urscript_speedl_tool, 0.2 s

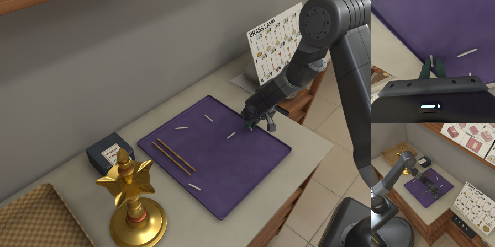R 261 810 774, -9 96 28, -95 0 -33, 15. Base. Camera 835, 1 72 69, 100 -1 0

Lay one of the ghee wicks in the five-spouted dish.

speedl(in_tool([0.010, 0.000, 0.032, 0.00, 0.00, 0.00]), a=5)
rq_move(221)
set_base([0.000, 0.000, 0.00])
